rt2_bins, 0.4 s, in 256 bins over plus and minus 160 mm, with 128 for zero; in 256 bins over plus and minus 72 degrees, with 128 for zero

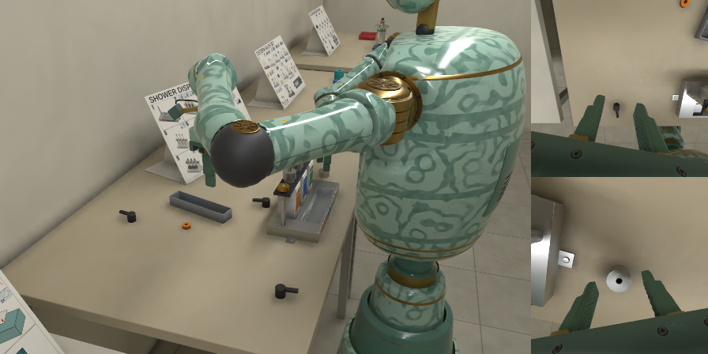R 390 -275 46, 1 0 -100, 70 -72 1, 58. L 350 338 270, 0 0 -100, 1 -100 0, 39. Base. Camera -217 1070 730, 47 -76 -45, -85 -52 0

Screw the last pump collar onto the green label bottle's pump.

0 126 126 124 128 128 128 121 128 128 128 128 128 128 164 128 128 128
